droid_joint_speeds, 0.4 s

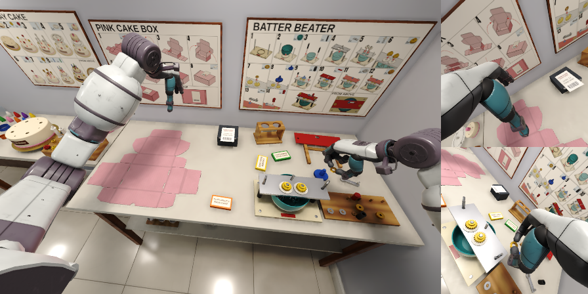R joints 9 56 1 124 61 -74 0, 526 -362 233, 1 -2 -100, 88 48 0, 5, tips 25 38 134, 27 72 135, 9 55 81. L joints 53 39 -26 103 39 -92 28, 743 286 348, 0 0 -100, -100 0 0, 119, tips 21 13 152, 30 -130 154, 6 -130 154. Torso joints 569. Base. Camera 105 9 749, 68 8 -73, 12 -99 0

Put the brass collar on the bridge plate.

[0.40, -0.03, -0.28, -0.07, 0.41, -0.17, -0.53, 1.00, 0.000, 0.000, 0.000, 0.000, 0.000, 0.000, 0.000, 0.000, 0.000, 0.00, 0.00, 0.00, 0.00, 0.00, 0.00, 0.00, 0.00, 0.000, 0.000, 0.000, 0.000, 0.000, 0.000, 0.000, 0.000, 0.000, 0.000, 0.000, 0.000, 0.000]
